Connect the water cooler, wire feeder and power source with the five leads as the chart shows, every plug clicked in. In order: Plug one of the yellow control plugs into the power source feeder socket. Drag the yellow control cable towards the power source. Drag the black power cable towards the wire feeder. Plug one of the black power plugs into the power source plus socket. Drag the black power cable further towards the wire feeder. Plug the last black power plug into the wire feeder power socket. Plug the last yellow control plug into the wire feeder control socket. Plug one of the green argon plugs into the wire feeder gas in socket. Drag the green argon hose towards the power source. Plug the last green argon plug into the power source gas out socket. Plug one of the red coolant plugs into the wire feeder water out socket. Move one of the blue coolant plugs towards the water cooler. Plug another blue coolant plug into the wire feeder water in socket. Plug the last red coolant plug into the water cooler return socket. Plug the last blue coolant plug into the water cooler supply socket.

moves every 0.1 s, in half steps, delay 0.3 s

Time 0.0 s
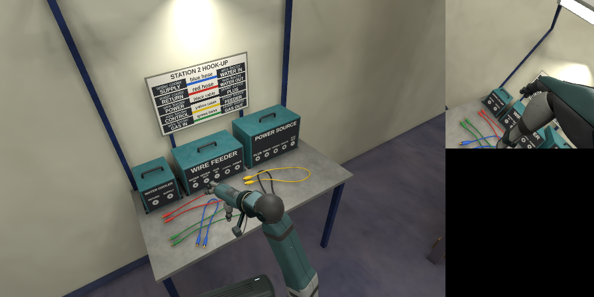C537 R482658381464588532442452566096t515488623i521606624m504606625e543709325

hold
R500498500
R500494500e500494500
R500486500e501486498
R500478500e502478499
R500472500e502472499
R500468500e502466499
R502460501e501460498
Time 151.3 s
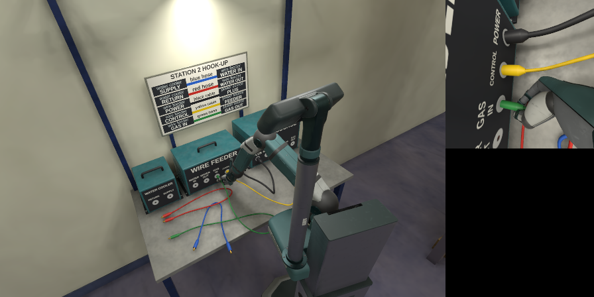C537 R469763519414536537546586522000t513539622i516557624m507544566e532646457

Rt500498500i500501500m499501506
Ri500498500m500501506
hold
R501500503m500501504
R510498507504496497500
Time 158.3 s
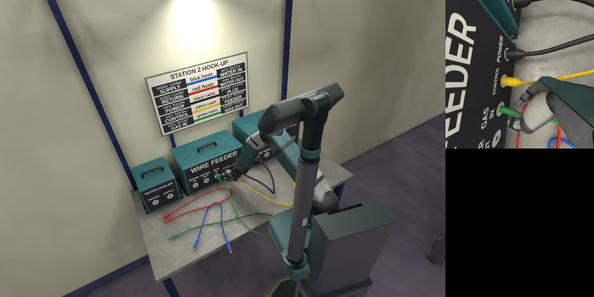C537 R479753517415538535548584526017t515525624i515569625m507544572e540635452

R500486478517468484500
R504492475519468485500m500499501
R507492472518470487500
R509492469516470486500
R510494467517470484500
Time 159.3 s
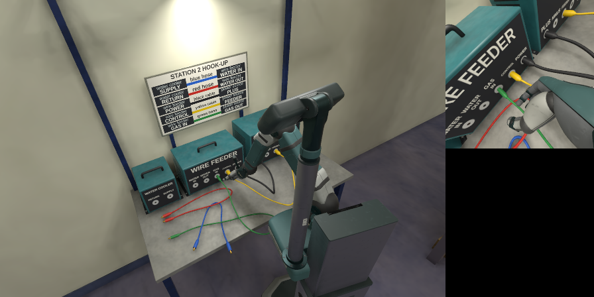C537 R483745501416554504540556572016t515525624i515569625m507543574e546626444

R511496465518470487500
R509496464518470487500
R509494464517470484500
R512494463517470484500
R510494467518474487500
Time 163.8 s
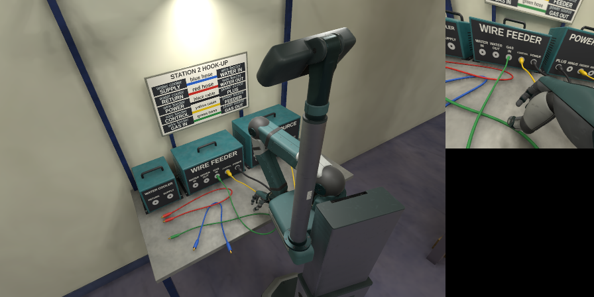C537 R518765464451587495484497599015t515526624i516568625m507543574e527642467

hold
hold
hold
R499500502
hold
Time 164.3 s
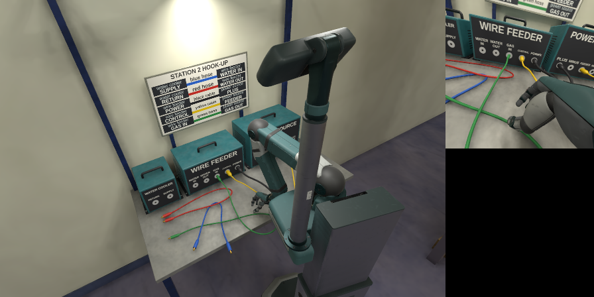C537 R518765464451587495484497599015t515526624i516568625m507543574e527642467

hold
hold
R476516494500492500500
R453534492500486500500t500507499i500494499m500500499
R448542492500486500500t500502500i500498500m499500500
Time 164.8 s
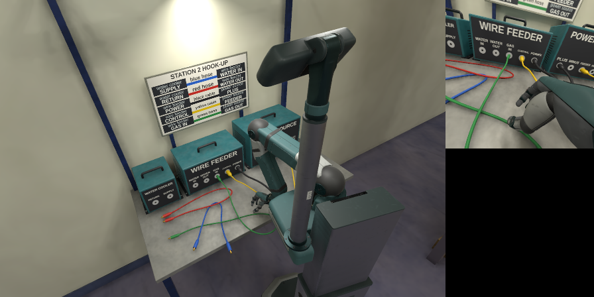C537 R518765464451587495484497599015t515526624i516568625m507543574e527642467

R461542493500490500500t501509498i501492498m500500499
R479540496t500499500i500501500m500500501
R493536496t500498501i499502501
R498522499
R500508500
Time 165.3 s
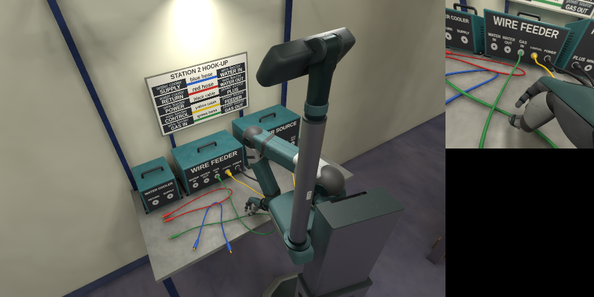C537 R508775462451587490475497597006t516532623i516562624m506543574e520650463

Rt499497501
Rt498496501
Rt498502501i500494500
hold
Rt499503501i501493500
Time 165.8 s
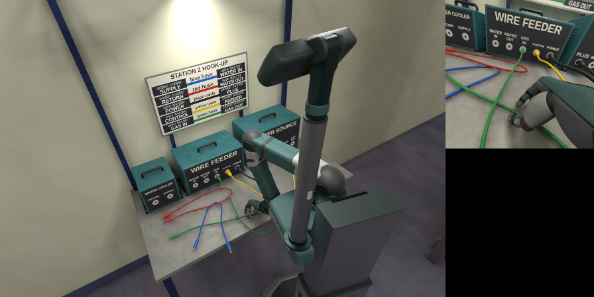C537 R508777462451587490475497597009t517530624i515566626m506543575e520653463

Rt499504500i501493500
Rt499505500i501494500
Rt498506500i501493500
Rt498506499i501493499
Rt498507499i501494498
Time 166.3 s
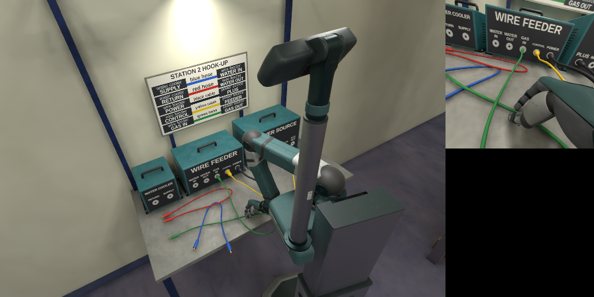C537 R508777462451587490475497597001t517534625i516556626m506543575e520653463

Rt498507499i501494498
Ri500499500
Rt498510496i501491497m500500499
Rt499519492i503481492m500500497
Rt501526489i505474488
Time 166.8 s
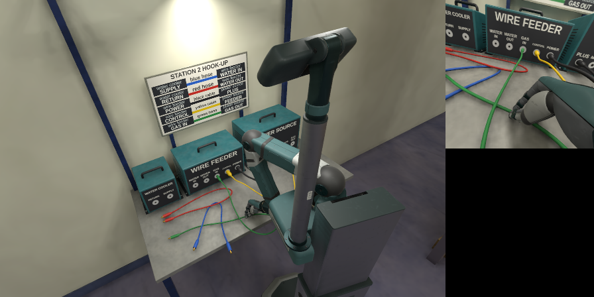C537 R508777462451587490475497597000t518538626i517553626m506543575e520653463

Rm500500497
R503502504t500526489m500500497
R518494509501500494500i505476488m500500497
R537486516502500487500t501527489i505476488m500500497
R545478521502502483500t500524491i504479490m500500497
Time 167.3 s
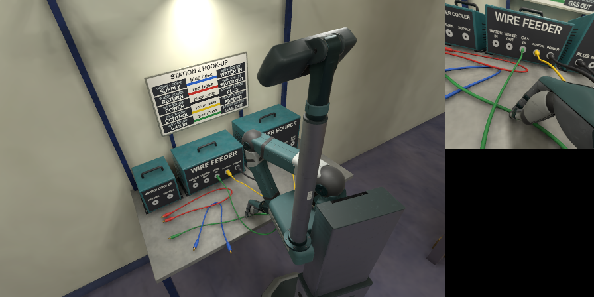C537 R508777462451587490475497597000t518538625i517550625m506543571e520653463

R545476521500502482500t499517494i503485494m500500497
R545474521498502481500t499514495i502488495m500500497
R549474523498502481500m500500497
R556470526496500478500t499516495i502487495
R561466529491500473500t500516495i502489495m500501498
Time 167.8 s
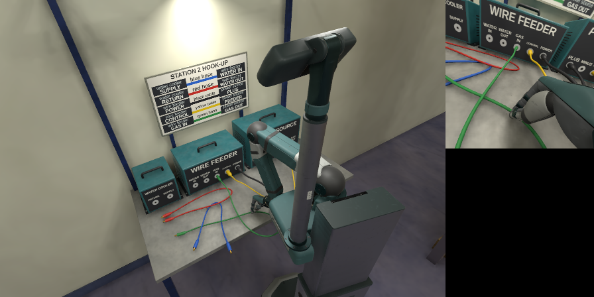C537 R519773467464593491476500597000t517539625i517549625m506543566e528643468

R562462532489498472500t501518494i503485494
R563462534487498473500t501520492i503483492m500501499
R566464534486498475500t500508498i500496499m500500501
R568464535485496477500t500503499i500502500m500499505
R568464535489496478500t502515495i502489496m500499506
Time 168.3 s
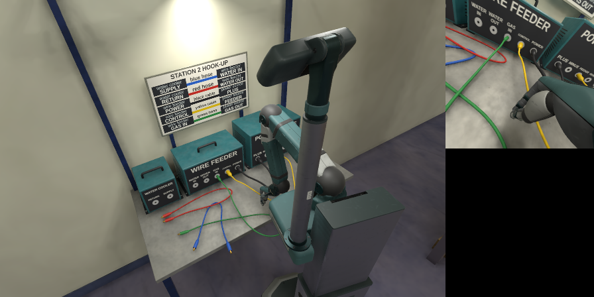C537 R534764474485598484476512596000t515540625i517549625m506544563e544624471

R567462536491496482500t502519493i503484494m500501499
R567462536494498486500t501512496i501490496m500500497
R568460535499500488500t500503498i500498499m500500497
R569462533503498490500m500500501
R569462533503498490500t501504498i501497499m500500503
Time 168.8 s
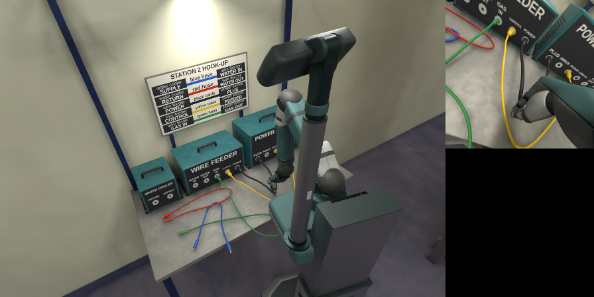C537 R551755482502597475477524594000t514541625i517551625m506544565e561609468

R568462535503498490500
R568460535503498490500m500500502
R566460534503496490500
R563464530503496490500
R542478519
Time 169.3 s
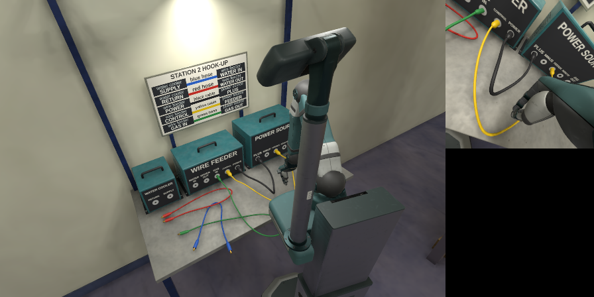C537 R568745491511597478478524595000t515541624i517552626m506544567e575600462

R521492508
R505498503
hold
R496502498i501497499
R467510490500502504500t500499499i500502500m500500502
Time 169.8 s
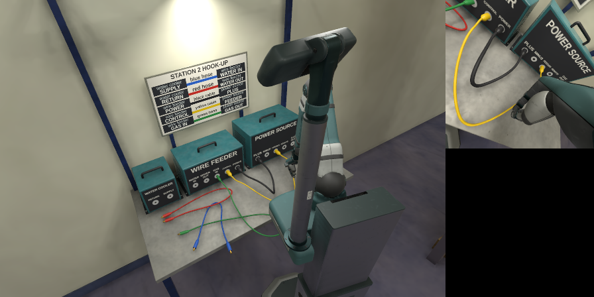C537 R577740496515597479477524594000t515541624i517552626m506544568e580596458

R433520482497502510500t500490500i499511501m500499504
R415524477496502512500t500484500i498516500m500500506
R412524475496502512500i498514500
R411524472496502512500
R412524471498502513500t500497500m500500501
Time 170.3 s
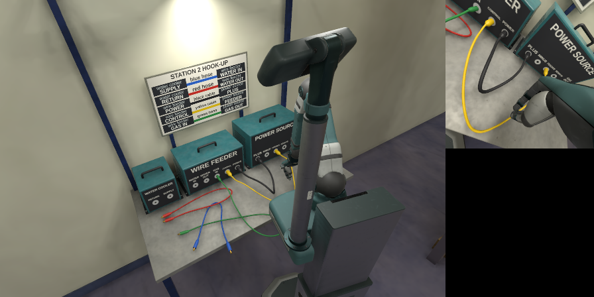C537 R566743492510597478477524594004t515533624i517561626m506543572e574599460

R413524469502502514500
R414524465503504515500t501500500
R419524461508504520500
R424524459511504522500t501501500
R425524457512504524500t500501500
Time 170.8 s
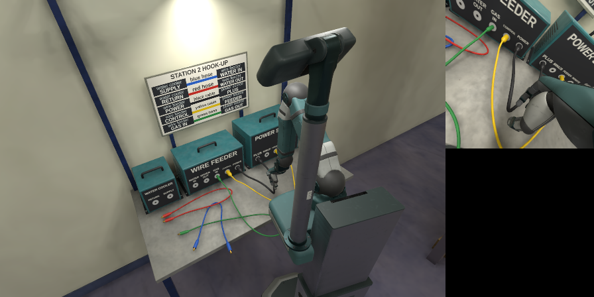C537 R544749485499597477476522595016t515525624i515568626m506544574e559604462

R425524457511504526500
R428526456511502528500
R429526455510502530500
R430526457508502533500
R430526457505502534500
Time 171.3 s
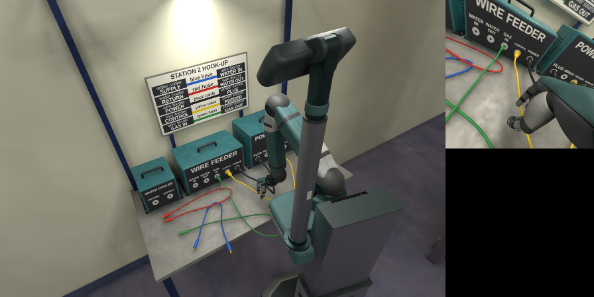C537 R525755475477596486476508597015t515526624i515569626m506544574e541616464

R430528457503500533500
R434526462502500532500
R457516474500500522500
hold
hold
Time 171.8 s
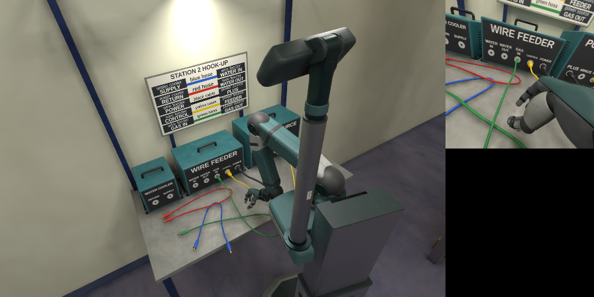C537 R506762465451587490476497597015t515526624i515569626m506544574e523635460

hold
R515524497497502496500
R530548493496504495500
R533558492496504495500
R522554496496504498500
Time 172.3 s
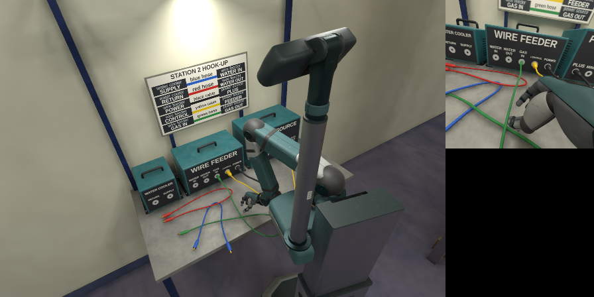C537 R505764463448585490477497597015t515526624i515569626m506544574e521638460

R502544496499502502500
R484532496499500506500
R468518493497500510500
R455508491497500514500
R449502490496500516500
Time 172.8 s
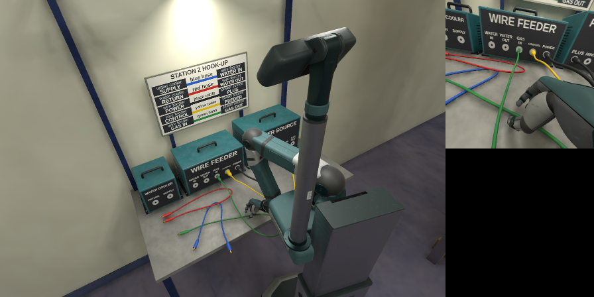C537 R508776461447584489479500598015t515526624i515569626m506544574e519653463

R447502489495500518500
R449502490496498516500
R453502492497498514500
R454500492496498512500i500499500
R454502492496498512500t500501501
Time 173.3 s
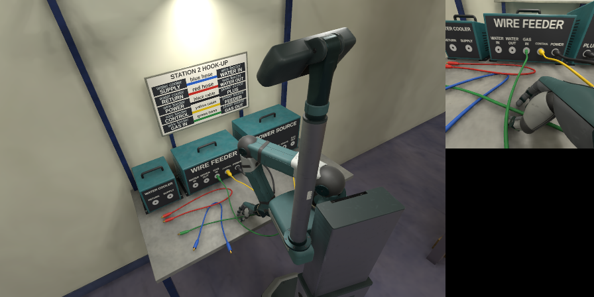C537 R495778459436576486479500598015t515526624i515568626m506544574e514657456

R456502493496498512500
R458502494497498510500
R462504496498498508500
R468506497498498508500
R480506499
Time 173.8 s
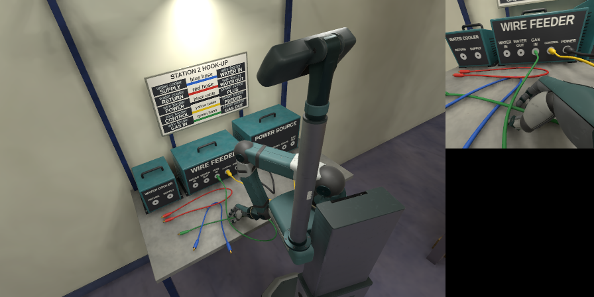C537 R483778457429569482477501597014t515527625i515568626m506544574e510659451

hold
Ri499500500
R500504500t498499499
Rt498506499i499495500
Ri500495500
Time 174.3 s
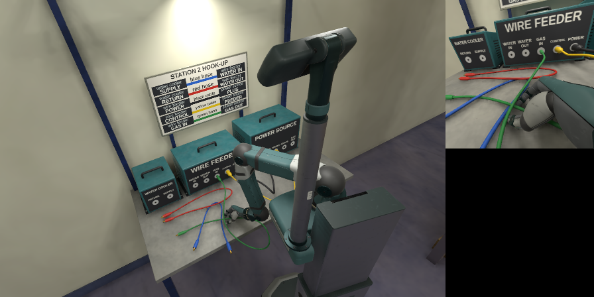C537 R479778456427566481476501597013t516527625i516567626m506544574e508660449

R500502500t499505500i500494500
Rt500504500i501493499
Rt499504500i500493500
Rt499504500i500494500
R502502501t499504500i500495500
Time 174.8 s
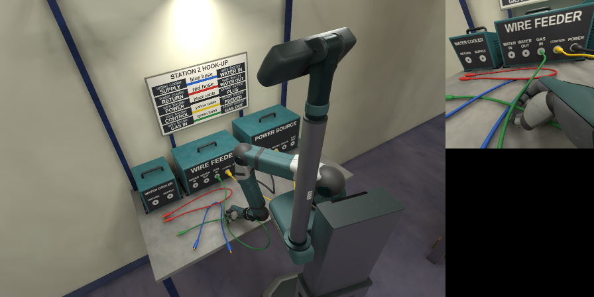C537 R478778456427566481476501597005t516532624i516561626m506544574e508660449

Rt499505500i501493499
Rt499505500i501494499
Rt499506500i501495499
R504500502t499506499i501496499
R515492505502500496500t498508499
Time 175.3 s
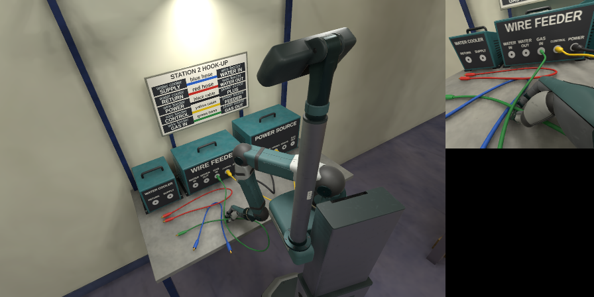C537 R479778456427566481476501597000t517537625i516552626m506544574e508660449

R529482508505500491500t498505499i500498499
R537476507505500489500t499508497i500494498m500500499
R539476507504500488500t500512495i501489496m500500497
R538474508504500488500t501514495i503486495
R537472510503500486500i502487495m500500497
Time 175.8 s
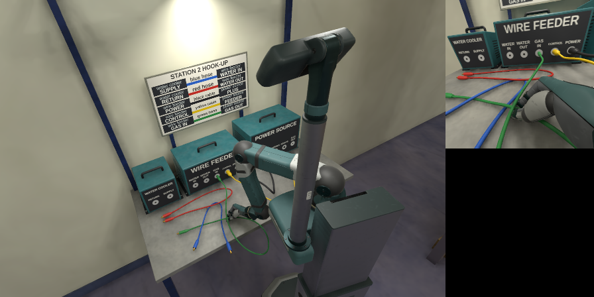C537 R484775457430570483476500597000t516540625i516553626m506544574e510656451

R541468512502500483500m500500497
R544462516503500481500t500514495i502487495m500500497
R545460518502500479500m500500497
R543460517500500478500m500500497
R543460517497500479500t500515494i502486494m500500497
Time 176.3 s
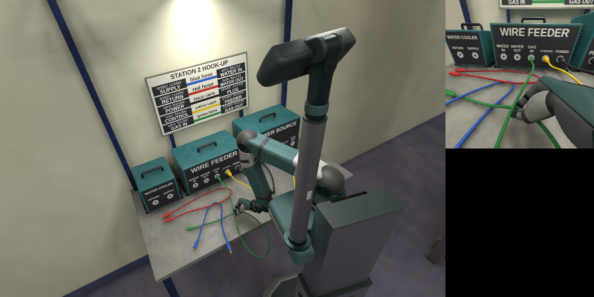C537 R495768460441579485477500597000t516541625i517551625m506544569e516643455

R541462516499500479500t500516494i502485494m500500497
R526474511500498487500t500517493i502484493m500500497
Rm500500497
Rm500501498
hold
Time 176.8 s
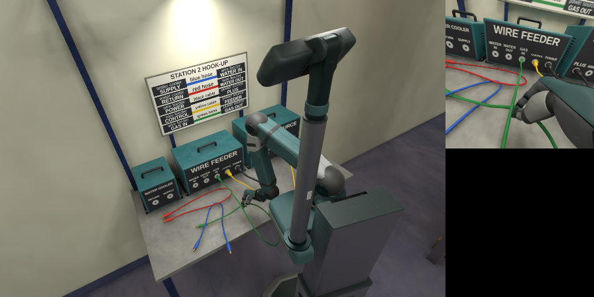C537 R505759464455588485476504597000t517541625i520551625m507544565e525627457

Ri497486494
hold
R500500500
hold
R512490511499500493500
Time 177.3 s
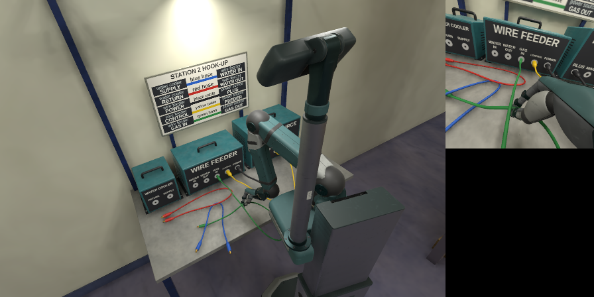C537 R505759464455588485476505597000t517541624i523549625m506545563e525626457

R531474527497500485500
R544462541497502479500
R550460543496500478500
R550460543494498477500
R549462545494498477500
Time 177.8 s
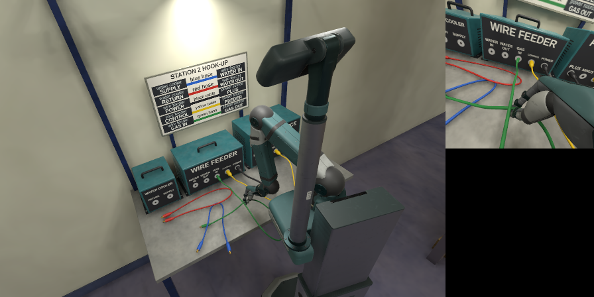C537 R510754469463592484477508597000t517541625i522549625m506545563e532618458

R551460546493498478500
R553458545494500481500
R554454543495502484500
R555452542496504487500
R556448540497506489500
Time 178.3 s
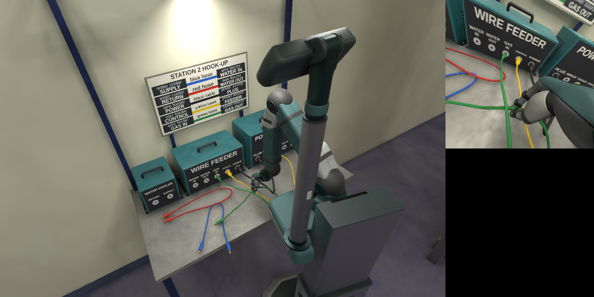C537 R523744480481596479479517596000t517541625i522549625m506545563e549603455

R555444537499508493500
R555442537500510496500
R558442536500510496500
R558444536500510496500
R559444534500510496500
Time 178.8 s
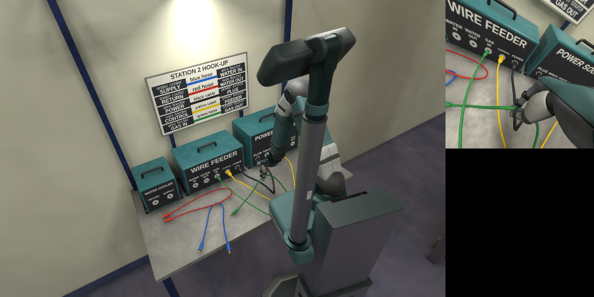C537 R537731490487597478486520597000t517541624i522549625m506545563e563592447

R558446532502510496500
R557448529505512498500
R559450526505512498500
R560452524505512498500
R560452524507512499500
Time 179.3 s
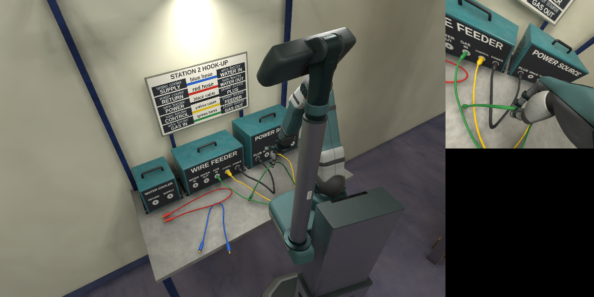C537 R551717498488597481497519598000t517541624i522549625m506545563e573585437

R560452524507514499500
R560452524507514499500
R560452524508512497500
R546464519505508498500
R525482508
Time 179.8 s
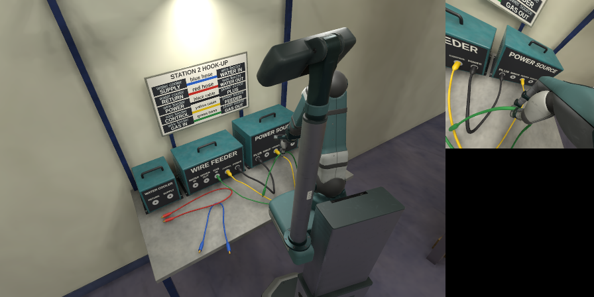C537 R565704505487598488509513599000t517541624i522549625m506545563e579581427

hold
R502500501501500498500
hold
hold
hold
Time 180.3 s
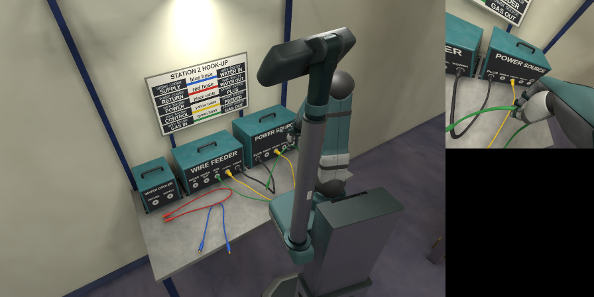C537 R571699507487599491513510599000t517541624i522549625m506545563e581580424

hold
R500500500500500500500
hold
hold
hold
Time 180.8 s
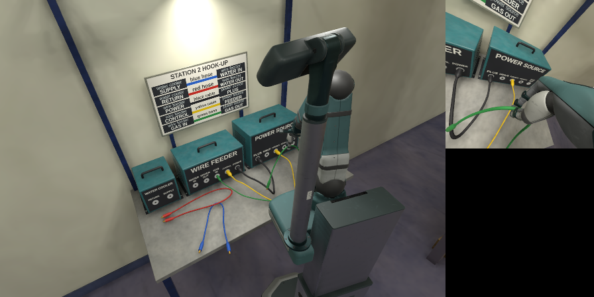C537 R571700507487599492512510599000t517541624i522549625m506545563e581580424

hold
hold
hold
hold
hold
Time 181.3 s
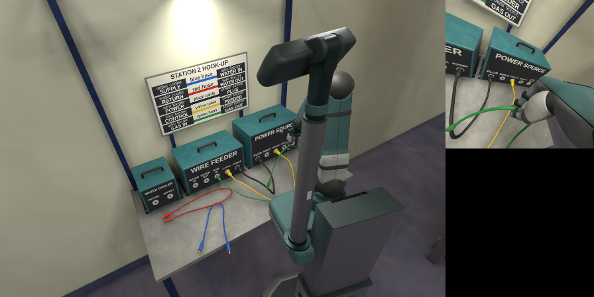C537 R571700507487599492512510599000t517541624i522549625m506545563e581580424

hold
R536492514504512502500
R570486529505524503500
R590484535507530504500
R592484536507530504500t500517494
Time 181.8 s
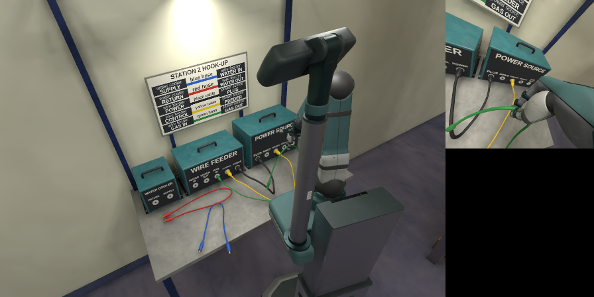C537 R573699508487599493515509598000t517541624i522549625m506545563e581580424

R590484535507528504500
R590484535507528504500
R590490535507526504500
R589492536507526504500
R585498536507524504500
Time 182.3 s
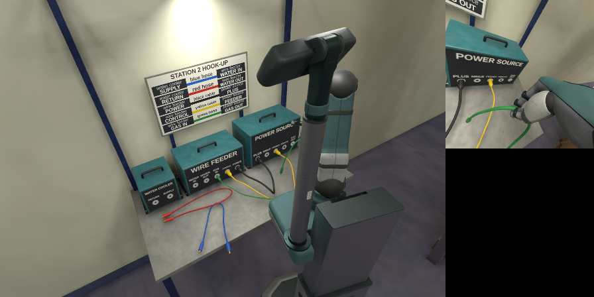C537 R594695518482598503540505592000t516541625i523549625m506545563e585581427

R580502536509524505500
R578508537509524505500
R576512536509524505500
R571516536508522506500
R566518538508520506500
